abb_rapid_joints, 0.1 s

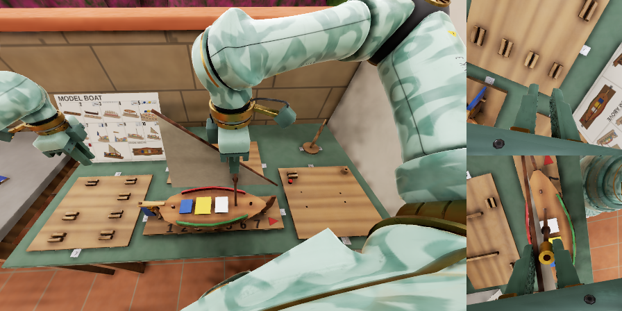R joints 118 37 -94 129 143 -107 56, 333 -123 295, 0 -3 -100, -93 36 -1, 22. L joints 91 31 -81 64 121 -115 -29, 601 253 200, 0 0 -100, 99 -16 0, 16. Torso joints 347. Base. Head -24 49. Camera 135 -32 568, 60 -27 -75, -41 -91 0
T_ROB_R: MoveAbsJ [118.0,36.9,-93.8,128.9,143.1,-106.7,56.0], vmax, fine, tool0;
T_ROB_R: g_MoveTo 21.9;
T_ROB_L: MoveAbsJ [91.0,31.3,-80.5,63.7,121.0,-115.3,-29.4], vmax, fine, tool0;
T_ROB_L: g_MoveTo 16.0;
Set_torso [346.8];
Set_base [0.0,0.0,0.0];
Set_head [-24.1,48.7];

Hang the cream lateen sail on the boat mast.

T_ROB_R: MoveAbsJ [117.8,37.1,-93.8,129.0,142.8,-106.6,55.9], vmax, fine, tool0;
T_ROB_R: g_MoveTo 0.2;
